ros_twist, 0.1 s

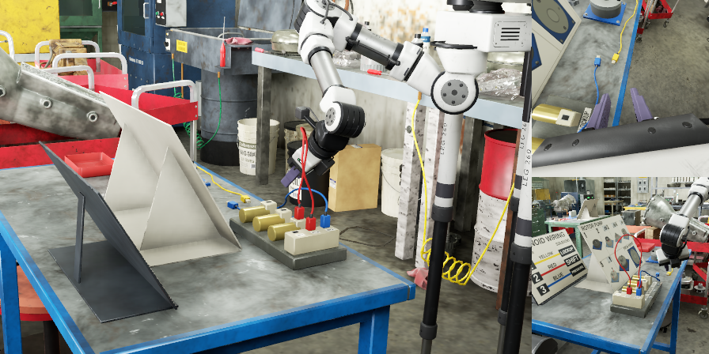R 638 -24 97, 16 -69 -70, -86 -45 25, 36. Base. Camera 1314 1380 527, -38 -88 -27, -92 39 3

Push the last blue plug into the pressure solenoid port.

twist: {linear: {x: 0.198, y: -0.154, z: -0.074}, angular: {x: -0.07, y: -0.70, z: -0.55}}
gripper: {position: 0.036}
cmd_vel: {linear: {x: 0.000, y: 0.000}, angular: {z: 0.00}}
